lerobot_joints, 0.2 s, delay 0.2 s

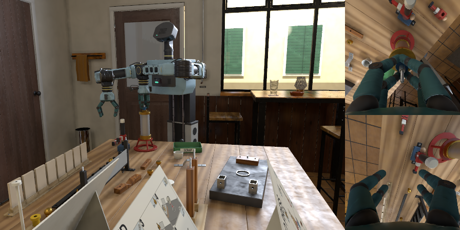R joints 81 39 -83 99 -97 92 112, 479 -139 234, 0 0 -100, -61 79 0, 66, tips 19 -41 131, 19 41 131, -19 41 131, -19 -41 131. L joints 93 19 -91 120 -87 88 -24, 311 -5 266, 0 0 -100, -57 -82 0, 0, tips 20 -1 130, 19 -8 132, -19 -2 130, -19 5 131. Torso joints 790. Base. Camera 1535 1078 514, -80 -57 -18, -58 82 -1
{"right_j1.pos": 81.1, "right_j2.pos": 39.0, "right_j3.pos": -83.1, "right_j4.pos": 99.3, "right_j5.pos": -96.9, "right_j6.pos": 92.3, "right_j7.pos": 112.2, "right_grip.pos": 59, "right_thumb_x.pos": 18.6, "right_thumb_y.pos": -41.0, "right_thumb_z.pos": 130.9, "right_index_x.pos": 18.6, "right_index_y.pos": 40.9, "right_index_z.pos": 131.2, "right_middle_x.pos": -18.6, "right_middle_y.pos": 41.1, "right_middle_z.pos": 131.4, "right_ring_x.pos": -18.6, "right_ring_y.pos": -40.9, "right_ring_z.pos": 131.4, "left_j1.pos": 93.5, "left_j2.pos": 19.3, "left_j3.pos": -91.0, "left_j4.pos": 120.4, "left_j5.pos": -87.2, "left_j6.pos": 88.4, "left_j7.pos": -24.1, "left_grip.pos": 0, "left_thumb_x.pos": 19.9, "left_thumb_y.pos": -1.5, "left_thumb_z.pos": 129.8, "left_index_x.pos": 18.6, "left_index_y.pos": -8.0, "left_index_z.pos": 132.1, "left_middle_x.pos": -18.6, "left_middle_y.pos": -2.1, "left_middle_z.pos": 129.6, "left_ring_x.pos": -18.6, "left_ring_y.pos": 5.3, "left_ring_z.pos": 131.1, "t1.pos": 790.1, "forward.pos": 0.0, "left.pos": 0.0, "turn_left.pos": 0.0}

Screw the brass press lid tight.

{"right_j1.pos": 81.1, "right_j2.pos": 39.0, "right_j3.pos": -83.1, "right_j4.pos": 99.3, "right_j5.pos": -96.9, "right_j6.pos": 92.4, "right_j7.pos": 112.2, "right_grip.pos": 59, "right_thumb_x.pos": 18.6, "right_thumb_y.pos": -40.9, "right_thumb_z.pos": 130.9, "right_index_x.pos": 18.6, "right_index_y.pos": 40.7, "right_index_z.pos": 131.1, "right_middle_x.pos": -18.6, "right_middle_y.pos": 41.1, "right_middle_z.pos": 131.5, "right_ring_x.pos": -18.6, "right_ring_y.pos": -40.8, "right_ring_z.pos": 131.5, "left_j1.pos": 93.5, "left_j2.pos": 19.3, "left_j3.pos": -91.0, "left_j4.pos": 120.3, "left_j5.pos": -87.2, "left_j6.pos": 88.4, "left_j7.pos": -24.1, "left_grip.pos": 19, "left_thumb_x.pos": 18.5, "left_thumb_y.pos": 20.1, "left_thumb_z.pos": 131.4, "left_index_x.pos": 18.6, "left_index_y.pos": -19.0, "left_index_z.pos": 131.5, "left_middle_x.pos": -18.6, "left_middle_y.pos": -19.7, "left_middle_z.pos": 131.9, "left_ring_x.pos": -18.6, "left_ring_y.pos": 17.3, "left_ring_z.pos": 131.2, "t1.pos": 790.1, "forward.pos": 0.0, "left.pos": 0.0, "turn_left.pos": 0.0}
